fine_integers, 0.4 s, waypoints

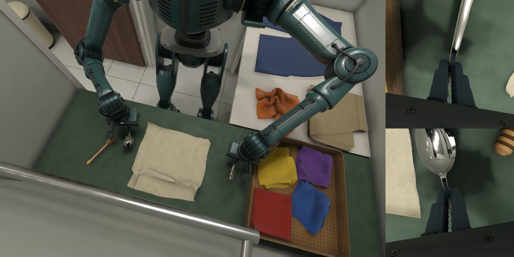R 411 -182 825, 0 0 -100, 15 -99 0, 6. L 465 271 828, -1 0 -100, -16 -99 0, 7. Base. Camera 637 89 1530, -36 -2 -93, -17 99 5
41079,-18236,82479,-31289,-2435,-79,615,46454,27147,82786,31303,-2544,-111,675,0,0,0

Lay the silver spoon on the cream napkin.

43659,-12202,85030,-29871,-9836,-183,0,46708,23972,86961,30528,-7360,-226,0,-1,-6,1
